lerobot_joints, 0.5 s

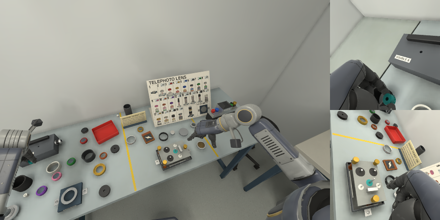R joints 74 55 -81 106 81 -78 -39, 416 -207 172, 0 0 -100, 42 91 0, 70, tips 15 -13 123, 15 102 125, 6 43 74, -10 40 66, -21 39 60. L joints 77 47 -67 85 9 -90 68, 435 557 125, 0 0 -100, -18 -98 -1, 6, tips 15 -32 124, 15 -61 125, 7 -45 62, -10 -42 56, -22 -42 51. Torso joints 688. Base. Camera 114 -9 702, 70 -8 -71, -11 -99 0
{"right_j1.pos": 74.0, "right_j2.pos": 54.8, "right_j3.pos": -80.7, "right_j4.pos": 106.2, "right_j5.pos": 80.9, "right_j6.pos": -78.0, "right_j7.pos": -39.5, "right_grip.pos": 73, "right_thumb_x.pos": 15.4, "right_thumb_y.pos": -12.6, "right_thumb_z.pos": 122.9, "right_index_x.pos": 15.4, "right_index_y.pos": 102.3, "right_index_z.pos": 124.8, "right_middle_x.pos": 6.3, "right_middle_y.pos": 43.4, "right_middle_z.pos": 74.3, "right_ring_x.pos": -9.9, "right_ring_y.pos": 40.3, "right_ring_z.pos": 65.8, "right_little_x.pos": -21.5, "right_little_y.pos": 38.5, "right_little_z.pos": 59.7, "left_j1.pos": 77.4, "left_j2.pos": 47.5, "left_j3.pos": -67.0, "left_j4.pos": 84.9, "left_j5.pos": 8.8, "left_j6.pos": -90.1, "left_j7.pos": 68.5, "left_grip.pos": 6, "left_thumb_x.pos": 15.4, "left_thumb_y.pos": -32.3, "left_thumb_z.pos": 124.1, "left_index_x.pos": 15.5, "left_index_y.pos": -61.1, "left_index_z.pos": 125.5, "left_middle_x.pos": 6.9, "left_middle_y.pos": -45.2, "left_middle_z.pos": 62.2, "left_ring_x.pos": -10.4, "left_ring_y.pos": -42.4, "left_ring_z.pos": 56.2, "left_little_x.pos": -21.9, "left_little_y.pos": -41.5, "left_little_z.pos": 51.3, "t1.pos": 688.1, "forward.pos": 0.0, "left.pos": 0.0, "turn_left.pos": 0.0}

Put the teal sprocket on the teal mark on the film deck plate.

{"right_j1.pos": 74.0, "right_j2.pos": 54.8, "right_j3.pos": -80.8, "right_j4.pos": 106.2, "right_j5.pos": 80.8, "right_j6.pos": -78.0, "right_j7.pos": -39.5, "right_grip.pos": 74, "right_thumb_x.pos": 15.1, "right_thumb_y.pos": -11.9, "right_thumb_z.pos": 123.5, "right_index_x.pos": 15.4, "right_index_y.pos": 105.7, "right_index_z.pos": 123.5, "right_middle_x.pos": 6.1, "right_middle_y.pos": 42.8, "right_middle_z.pos": 74.5, "right_ring_x.pos": -9.6, "right_ring_y.pos": 40.0, "right_ring_z.pos": 66.7, "right_little_x.pos": -21.2, "right_little_y.pos": 38.6, "right_little_z.pos": 59.7, "left_j1.pos": 78.2, "left_j2.pos": 42.3, "left_j3.pos": -75.4, "left_j4.pos": 105.9, "left_j5.pos": 8.8, "left_j6.pos": -97.1, "left_j7.pos": 63.9, "left_grip.pos": 0, "left_thumb_x.pos": 16.1, "left_thumb_y.pos": -40.4, "left_thumb_z.pos": 121.9, "left_index_x.pos": 16.6, "left_index_y.pos": -53.2, "left_index_z.pos": 123.1, "left_middle_x.pos": 6.8, "left_middle_y.pos": -44.8, "left_middle_z.pos": 62.3, "left_ring_x.pos": -10.2, "left_ring_y.pos": -42.3, "left_ring_z.pos": 56.2, "left_little_x.pos": -21.5, "left_little_y.pos": -41.5, "left_little_z.pos": 51.4, "t1.pos": 688.6, "forward.pos": 0.0, "left.pos": 0.3, "turn_left.pos": 0.0}
